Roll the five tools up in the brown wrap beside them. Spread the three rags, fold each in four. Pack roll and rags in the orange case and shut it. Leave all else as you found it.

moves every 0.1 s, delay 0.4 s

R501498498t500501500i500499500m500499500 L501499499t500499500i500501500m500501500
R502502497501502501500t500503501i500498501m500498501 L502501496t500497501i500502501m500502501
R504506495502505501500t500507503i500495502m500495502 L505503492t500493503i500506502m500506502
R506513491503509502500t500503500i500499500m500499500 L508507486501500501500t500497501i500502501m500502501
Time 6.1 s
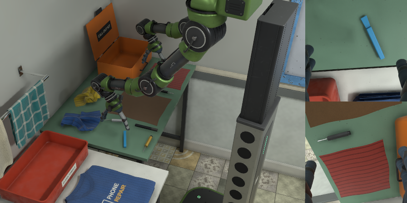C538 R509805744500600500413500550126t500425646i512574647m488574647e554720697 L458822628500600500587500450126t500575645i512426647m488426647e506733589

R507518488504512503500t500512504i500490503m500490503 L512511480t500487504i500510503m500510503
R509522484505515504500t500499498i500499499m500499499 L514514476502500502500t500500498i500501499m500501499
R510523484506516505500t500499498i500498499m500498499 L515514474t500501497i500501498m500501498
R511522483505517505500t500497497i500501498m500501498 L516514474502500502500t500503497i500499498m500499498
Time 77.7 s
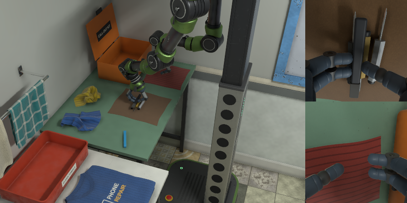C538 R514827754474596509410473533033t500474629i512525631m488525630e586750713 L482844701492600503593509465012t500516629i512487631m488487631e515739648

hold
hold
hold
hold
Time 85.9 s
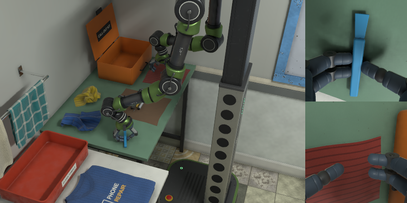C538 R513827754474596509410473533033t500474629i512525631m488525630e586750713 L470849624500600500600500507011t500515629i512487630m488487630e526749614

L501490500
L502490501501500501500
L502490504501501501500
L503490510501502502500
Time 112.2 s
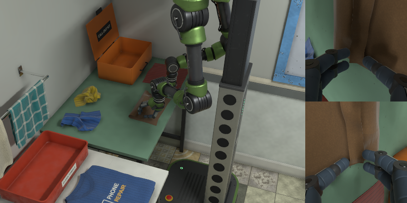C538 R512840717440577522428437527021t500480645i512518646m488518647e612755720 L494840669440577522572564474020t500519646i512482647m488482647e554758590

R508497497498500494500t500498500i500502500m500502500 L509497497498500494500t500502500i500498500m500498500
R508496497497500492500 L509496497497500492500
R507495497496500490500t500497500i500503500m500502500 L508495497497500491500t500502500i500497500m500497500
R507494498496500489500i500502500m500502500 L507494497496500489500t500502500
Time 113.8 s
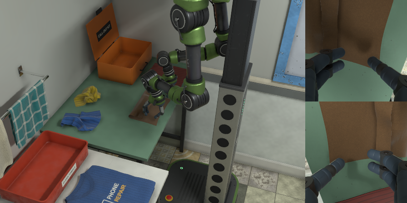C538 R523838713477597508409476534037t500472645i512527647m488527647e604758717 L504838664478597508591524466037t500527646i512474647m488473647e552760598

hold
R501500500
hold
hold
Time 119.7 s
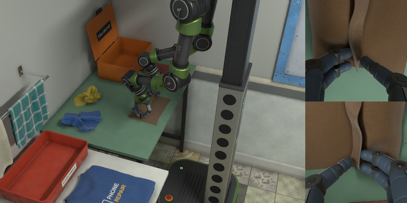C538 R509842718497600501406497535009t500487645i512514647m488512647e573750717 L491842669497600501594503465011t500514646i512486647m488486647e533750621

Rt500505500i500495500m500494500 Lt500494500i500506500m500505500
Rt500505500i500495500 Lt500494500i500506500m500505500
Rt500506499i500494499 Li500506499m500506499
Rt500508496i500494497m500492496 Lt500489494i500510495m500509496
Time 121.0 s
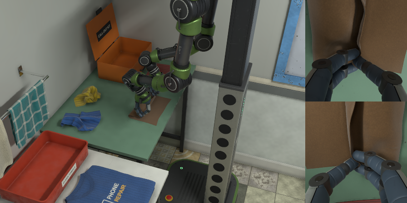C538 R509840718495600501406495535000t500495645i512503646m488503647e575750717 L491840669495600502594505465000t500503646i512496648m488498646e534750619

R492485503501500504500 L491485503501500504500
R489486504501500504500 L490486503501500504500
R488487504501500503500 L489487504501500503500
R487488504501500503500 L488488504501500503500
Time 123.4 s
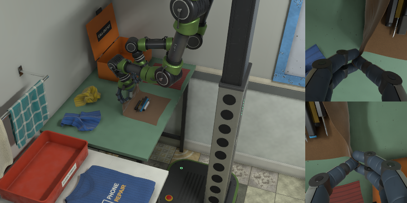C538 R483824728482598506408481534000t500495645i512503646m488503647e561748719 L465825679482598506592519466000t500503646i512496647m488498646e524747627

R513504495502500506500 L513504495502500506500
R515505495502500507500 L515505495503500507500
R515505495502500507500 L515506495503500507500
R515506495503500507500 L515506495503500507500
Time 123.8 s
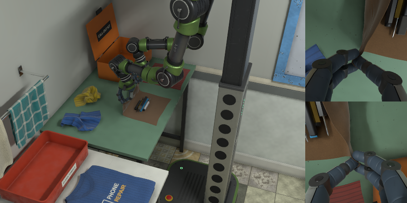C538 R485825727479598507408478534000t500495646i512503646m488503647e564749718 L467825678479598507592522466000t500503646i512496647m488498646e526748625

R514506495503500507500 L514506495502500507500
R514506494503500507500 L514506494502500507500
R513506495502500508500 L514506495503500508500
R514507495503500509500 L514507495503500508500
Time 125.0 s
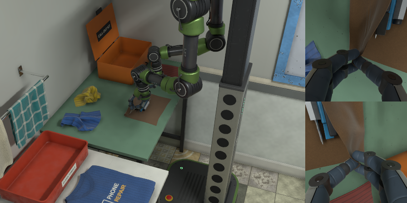C538 R498832723454587517418451530000t500495646i512503646m488502647e590750716 L479832674454587517582549470000t500503646i512497647m488498646e545750609

R512510495503500509500 L512510496504500509500
R510508496503500508500 L510509496503500508500
R507506497502500506500 L507506497503501506500
R505504498501499504500 L504503498
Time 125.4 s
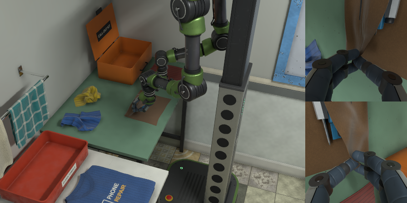C538 R502836721444580521425440528000t500495646i512503646m488502647e600748717 L484836672443580520575560472000t500503646i512497647m488498646e550749601

L502501499
hold
hold
Ri500481490m500478488 Lt500474483i500522488
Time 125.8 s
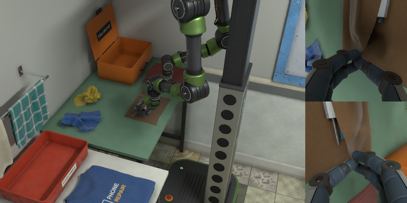C538 R504838720438575523430434526000t500495646i512503646m488502647e604747718 L486838671438575523570566474000t500503646i512497647m488498646e551749598

Rt500518489i500489493m500486492 Lt500483489i500514492m500511493
Rt500501496i500503498m500502497 Lt500500496i500499497m500496498
Rt500488500i500513501m500513500 Lt500513500i500488500m500486501
Rt500486501i500514501m500515500 Lt500515501i500485500m500485501
Rt500487502i500512502m500514501 Lt500514502i500487501m500487502
Rt500495500i500505500m500506500 Lt500506500i500494500m500494500
Rt500499500i500501500 Lt500501500i500499500m500499500
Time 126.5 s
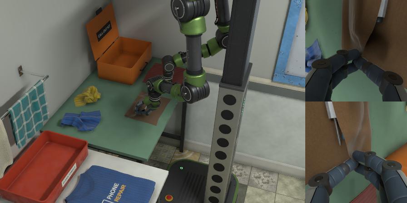C538 R504839720437574522430433526000t500495645i512504645m488503646e604747718 L486839671438574524570567474000t500504645i512497646m488497645e551748597

Rt500501500m500499500 Lt500499500
hold
Lt500499500
hold
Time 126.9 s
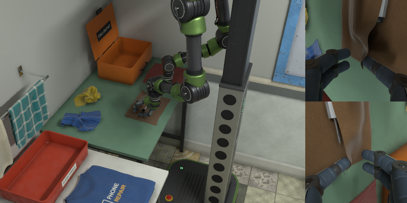C538 R504839720437574522430433526018t500482646i512517646m488517646e604747718 L486839671438574524570567474018t500518645i512483646m488483646e551748597

hold
R503498499500500499500 L503499499
R506497498500500498500t500499500i500501500m500501500 L506497498499499499500t500501500i500499500m500499500
R509495497499500497500 L509495497498500497500
R512493496499500496500 L511493496498500496500
R513492496498500495500t500499500i500501500m500501500 L513492495498500495500t500501500m500499500
R514492495498500494500t500498500i500502500m500502500 L514492495498500495500t500502500i500498500m500498500
R513492495498500494500 L514493495498500494500
R513494495497500493500t500498500i500503500m500503500 L513494495498500492500t500502500i500497500m500498500
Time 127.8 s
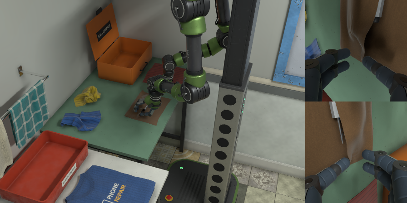C538 R506838719439576522429435526020t500481646i512518646m488518647e605747718 L488838670439576522571565473019t500519646i512482646m488482647e552748596

R512496495497501491500t500498500i500502500m500502500 L512496495497500490500t500502500m500498500
R512497496496501489500t500497500i500503500m500503500 L512497496496500489500t500503500i500497500m500497500
R511498496496500488500 L512498497496500488500
R511499496495500487500t500497500i500503500m500503500 L511499496496500488500t500503500i500497500m500497500
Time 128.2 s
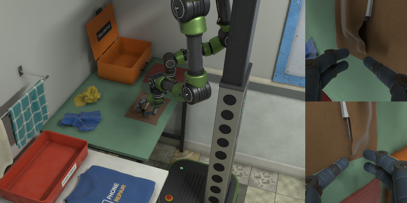C538 R511835718444581520424441527023t500479646i512519647m488519647e608746719 L493835669444580520575559472023t500521646i512481646m488481647e553748594

R511500496495500487500 L511500496495500488500
R511500496495500487500t500497500i500503500m500503500 L511500496495500487500t500503500i500497500m500497500
R510502497496500487500 L510502496495500487500
R508503497496500487500t500498500i500502500m500502500 L508503497496500487500t500502500i500498500m500498500
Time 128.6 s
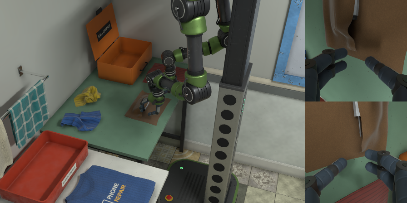C538 R516834716455588516417453531029t500476646i512522647m488522647e607746718 L498834667456588517583547469029t500524646i512478646m488478647e553748595

R507505497496500487500 L507505498495500487500
R506507497495500487500t500498500i500502500m500502500 L506507498495500487500t500502500i500498500m500498500
R506508498495500487500 L506508498495500487500
R505508498495500487500m500502500 L505508498496500487500m500498500
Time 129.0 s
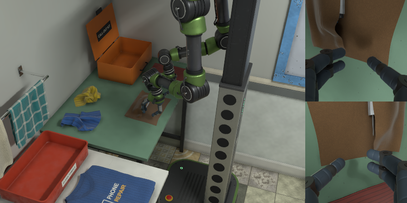C538 R520835715470595511411468533035t500473646i512525647m488525647e603747717 L502835665470595511589532467035t500527646i512475646m488475647e551749599

R505507499496500489500i500501500 L505507498496500489500i500499500
R503505498497500492500 L503505499497500492500
R502502499499500495500 L503503499498500495500
hold
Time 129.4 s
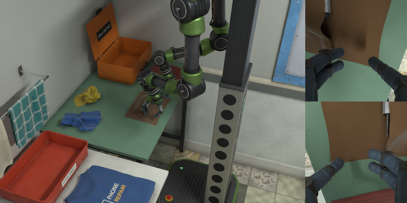C538 R522837714485599505407485534039t500471646i512527647m488527647e596749716 L504838665485599505593516466038t500529646i512473647m488473647e548750604

hold
hold
R501500500
hold
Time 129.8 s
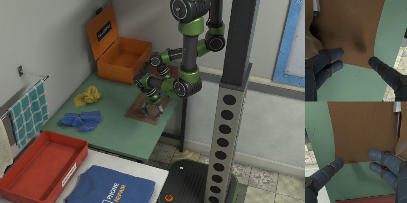C538 R523839713495600502406495535040t500471646i512528647m488528647e590750716 L505839664495600502594505465039t500529646i512472647m488472647e544750609

hold
R501501500 L500501500
R501502499 L500502500
R501504499 L500504500
R501505499499500500500 L500505499
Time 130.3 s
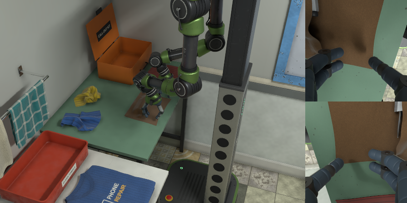C538 R523839713495600502406495535040t500471646i512528647m488528647e589750716 L505839664495600502594505465039t500529646i512472647m488472647e544750609

R501506499499500499500 L500505500500500499500
R501506499 L500505500
R501506499 L500506500
R501505499 L500506500499500499500
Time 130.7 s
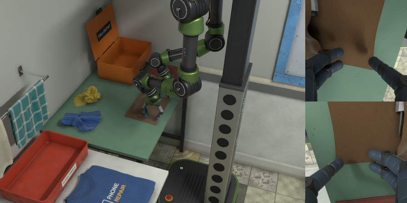C538 R523841713495600502406495535040t500471646i512528647m488528647e589750716 L505841664495600502594505465039t500529646i512472647m488472647e544750610

R501506499500500499500 L500506500
R501505499 L500505500
R500505499 L500504500
L500504500
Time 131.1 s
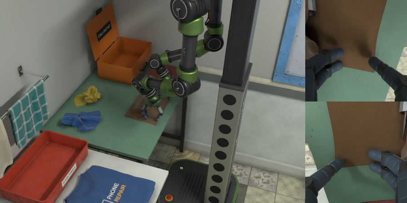C538 R523843713496600501406496535040t500471646i512528647m488528647e587750716 L505843664496600501594504465039t500529646i512472647m488472647e543750611

R501502499
R501501499500500500500
Rt500499500
R500501500 Lt500501500
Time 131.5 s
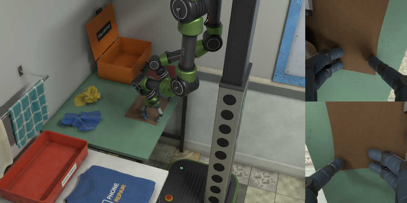C538 R524845713497600501406497535040t500471646i512528647m488528647e586750716 L505844664497600501594503465039t500529645i512472647m488472647e541750613

hold
Rt500500501i500499500m500499500 Lm500501500
R500501500t500506499i500495499m500495499 Lt500496499i500503499m500504499
R499501500t500512497i500490498m500490498 L500501500t500498501i500503500m500504500
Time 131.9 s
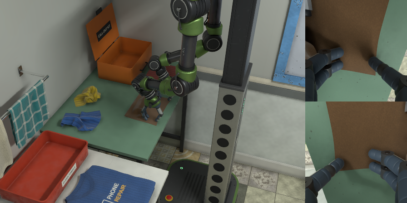C538 R524845713498600501406498535039t500472645i512528647m488528647e586750716 L505845664498600501594503465039t500529645i512472647m488472647e541750613

Rt500521493i500484496m500484496 L499501500t500496499i500504499m500504499
R499500501t500520492i500484495m500484495 L498501500t500489497i500509498m500509498
R499500501t500512496i500489497m500489497 L498501500t500498500i500500501m500500501
R498500500t500489505i500507503m500507503 L498500500t500495499i500504499m500505499
R499500500t500485508 L498500500t500502502i500501501m500501501
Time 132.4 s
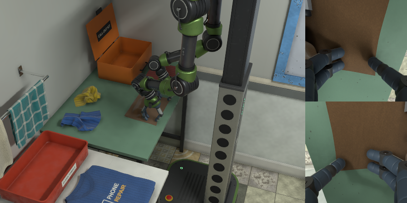C538 R523845713498600501406498535025t500479644i512521645m488521645e585750716 L505845665498600501594503465035t500527645i512474646m488475646e541750613

R499499500t500489506i500507504m500507504 Lt500497500i500504499m500504499
R499499501t500496502i500502501m500502501 L499500501t500487496i500510497m500510497
R499501501t500503499i500495499m500495499 L499501501t500500501i500501501m500502501
R499501501t500512495i500489496m500489496 L498500501t500500503i500501502m500500502
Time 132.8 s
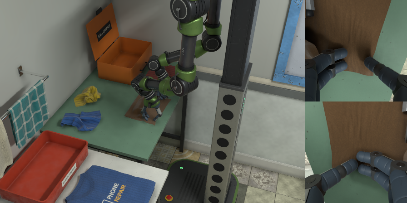C538 R523845713498600501406497535003t500491640i512511643m488511643e585750716 L504845665497600501594503465026t500522644i512478646m488479646e541750613

R498501500t500519491i500484494m500484494 Lt500503502i500498501m500498501
R498500500t500519491i500484494m500484494 L499500500t500490497i500509497m500508497
R498499500t500492505i500505503m500505503 L499501500t500480490i500517493m500517493
Rt500493505i500504503m500504503 L498500501t500478489i500518493m500518493
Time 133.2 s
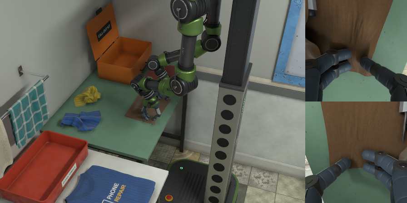C538 R522845713498600501406497535017t500483644i512517646m488517646e584750716 L503845665497600501594503465012t500515642i512485644m488486645e540750614

R498499501t500491506i500505504m500505504 L498499501t500507504i500496503m500496503
R498500501t500498503i500500502m500500502 L498499501t500509508i500495505m500496505
R498500501t500500502i500498501m500498501 L498500501t500507506i500497504m500497504
Rt500503501i500496500m500496500 L498500501t500500502i500502501m500502501
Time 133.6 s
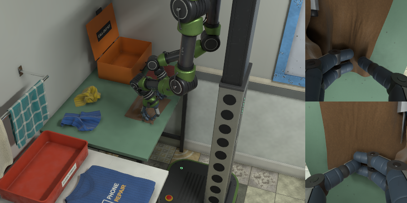C538 R521845714498600501406497535000t500494641i512508644m488508644e583750716 L502845665497600501594503465000t500503639i512494642m488495642e540750614

R499501500t500504500i500496500m500496500 Lt500497501i500504500m500504500
R500501500t500504500i500496500m500496500 Lt500497501i500504500m500505500
Rt500504500i500496500m500496500 Lt500496500i500504500
Rt500503501i500495500m500496500 L501501499t500496500i500504500m500505500
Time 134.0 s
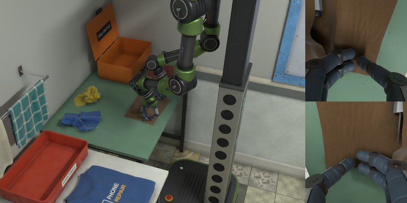C538 R520845714498600501406497535003t500490645i512509646m488509646e582750716 L501845666497600501594503465002t500510645i512490646m488492646e539750615

Rt500504501i500495500m500495500 Lt500496500i500505500
Rt500501499i500498499m500498499 Li500503500m500502500
Rt500512494i500490495m500490495 Lt500489494i500509496m500510495
Rt500521488i500482491m500482491 L501501499t500479488i500517491m500518491
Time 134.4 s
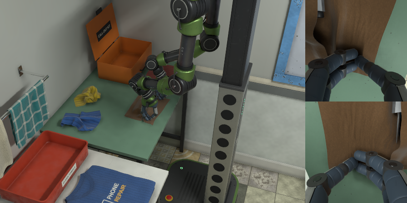C538 R520845714497600501406497535000t500494645i512505647m488505646e582750716 L501845666497600501594503465000t500506645i512494646m488496647e539750615

R501500500t500524486i500480490m500480490 Lt500476485i500519489m500521489
R501498500t500509493i500494495m500494495 L501498499t500489493i500507495m500508495
R502497499t500482501i500518501m500518501 L501497499t500513500i500486500m500486500
R501496499500500501500t500465502i500533501m500533501 L501495500t500525502i500472501m500476500
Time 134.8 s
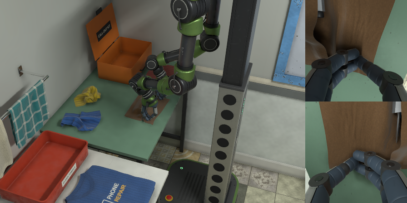C538 R520845714497600501406497535000t500496645i512503647m488503647e582750716 L501845666497600501594503465000t500505646i512497647m488497647e539750615

R501496499i500529502m500529502 L501495500t500529502m500471501
R501496500t500477500i500524500m500523500 L501495500501500501500i500481501m500479501
R501496500i500512499 L501496500t500510500i500491500
R501496500 L500496500t500504500
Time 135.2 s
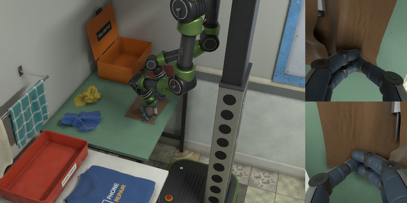C538 R520844714497600501406497535002t500490644i512509646m488509646e583750716 L501844666497600501594503465000t500507643i512493645m488493646e539750615

R500496500501500501500t500498500 L500496500
R500496500 L500496499
R500496499m500501500 L501496500500500501500
R501496499500500501500 L501496500
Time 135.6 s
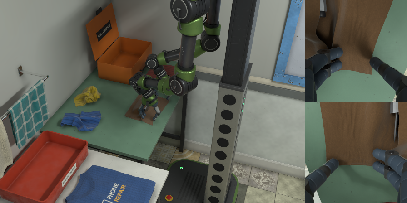C538 R520843714497600501406497535057t500462645i512536647m488536647e583750716 L501843666496600502594504465045t500531645i512470647m488469647e540750614

R501496499 L500496500
R501496500500500501500 L499497500500500501500
R501497500500500502500 L499498500501500502500
R501498500 L500498500
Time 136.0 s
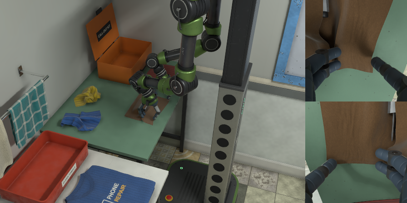C538 R520842714496600502406496535062t500460645i512539647m488539647e584750716 L501841666496600502594504465047t500533645i512468647m488468647e541750613

R501498499501500501500 L500499500
R501499499501500501500
R501501500 L500501500
R500503500 L500502500
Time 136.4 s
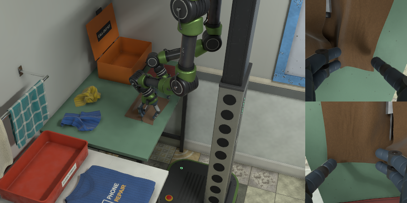C538 R520840714495600502406494535062t500460645i512539647m488539647e585750716 L500840666495600502594506465047t500533645i512468647m488468647e541750613

R500504500 L500504500
R500504500 L500504500
R501504500 L500504499
R501504500 L501504499
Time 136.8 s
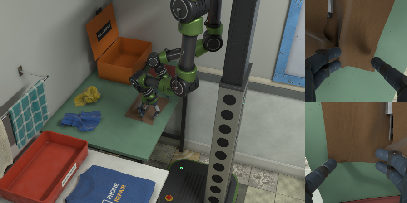C538 R520840714493600502406493535062t500460645i512539647m488539647e586750716 L500840666494600503594507465047t500533645i512468647m488468647e541750613

R501504499 L501504499
R501504499 L501504500
R501504499500500499500 L500504500
R501504500 L500504500499500499500
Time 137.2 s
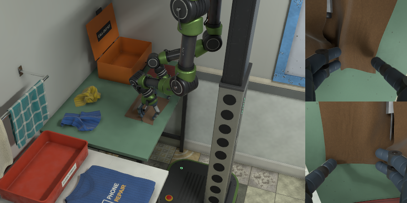C538 R519842714493600502406493535062t500460645i512539647m488539647e585750716 L500842666494600503594507465047t500533645i512468647m488468647e541750613

R500503500499500498500 L500503500
R500503500499500498500 L500503500499500498500
R500503500499500498500 L501503500
L501503500500500498500
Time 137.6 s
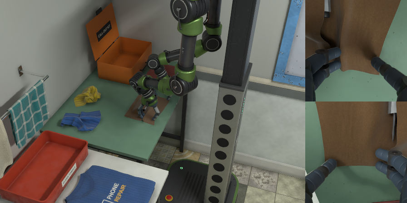C538 R520844714494600502406493535062t500460645i512539647m488539647e585750716 L500843666494600503594507465047t500533645i512468647m488468647e540750614

R501503500500500499500 L501503500
L501503500500500499500
R501503500500500500500
Lt500502501
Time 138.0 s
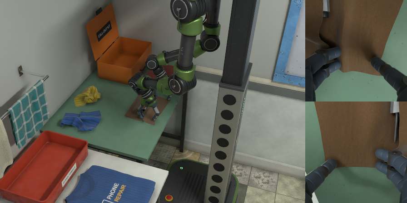C538 R519844714496600501406496535062t500460645i512539647m488539647e582750716 L499844666496600501594504465047t500533645i512468647m488468647e539750616

hold
hold
R500502500t500503500i500497500m500497500 L500503500t500498500i500503499m500503499
R499502500t500511499i500492499m500492499 Lt500493499i500507499m500507499
